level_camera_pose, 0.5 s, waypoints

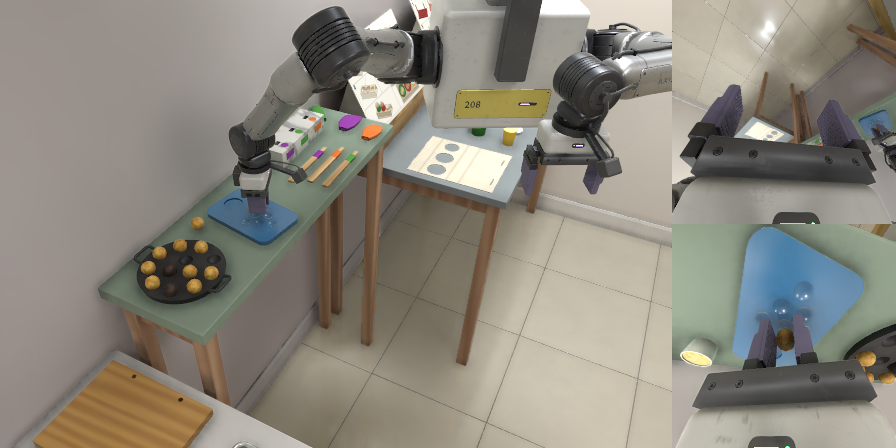R -176 813 1065, 0 100 0, -7 0 -100, 23. L 363 563 794, 0 100 0, -100 0 -2, 94. Base. Camera 1793, 0 63 77, 100 0 0
R456703516500600500493500400023 L591641448500600500400500498094 B500500500

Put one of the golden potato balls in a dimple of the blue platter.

R456707517500600500492500400036 L591641448500600500400500499094
